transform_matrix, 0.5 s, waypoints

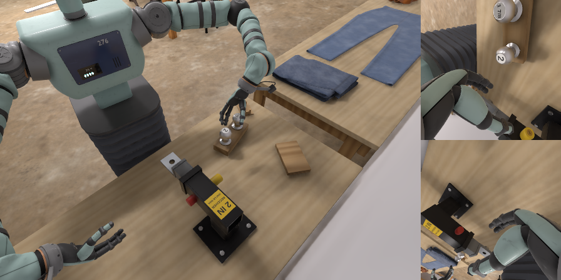R 563 -168 230, -14 99 0, -8 -2 -100, 70, tips 13 -2 104, 18 80 106, 3 81 105. L 425 287 202, 57 -60 -56, 80 26 54, 68, tips 12 1 105, 18 -79 106, 3 -80 105. Base. Camera 844 -60 765, -55 33 -77, 56 83 -4
right matrix: 0.987 -0.083 -0.137 0.563 0.136 -0.015 0.991 -0.168 -0.084 -0.996 -0.004 0.230; gripper: 0.070; thumb: 0.013 -0.002 0.104; index: 0.018 0.080 0.106; middle: 0.003 0.081 0.105
left matrix: 0.176 0.799 0.574 0.425 0.757 0.263 -0.598 0.287 -0.629 0.540 -0.559 0.202; gripper: 0.068; thumb: 0.012 0.001 0.105; index: 0.018 -0.079 0.106; middle: 0.003 -0.080 0.105
base: 0.000 0.000 0.000

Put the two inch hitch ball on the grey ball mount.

right matrix: 0.987 -0.084 -0.140 0.563 0.139 -0.014 0.990 -0.168 -0.085 -0.996 -0.002 0.231; index: 0.018 0.081 0.105
left matrix: -0.451 0.734 0.508 0.362 0.682 0.651 -0.334 0.315 -0.576 0.195 -0.794 0.195; gripper: 0.067
